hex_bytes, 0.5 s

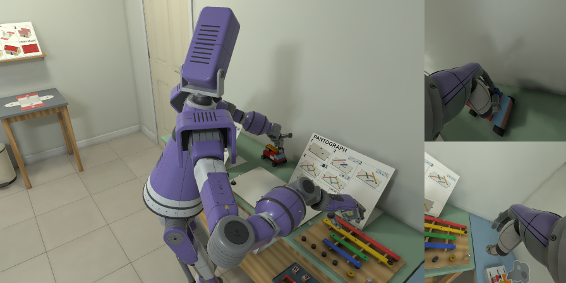R 421 690 714, 41 91 -5, 91 -40 13, 42, tips 15 18 124, 24 75 125, 6 76 125, -10 40 66. L 398 915 1525, 20 98 -1, -22 4 -97, 3, tips 17 -33 107, 18 -57 108, 7 -45 63, -10 -43 56. Base. Camera 981, 0 48 87, 100 1 0

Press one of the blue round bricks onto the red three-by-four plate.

8008008008008008009038008008008008008008008008008008008007FF8067EA800800800FFF800800800800800800800800800800800800800800800
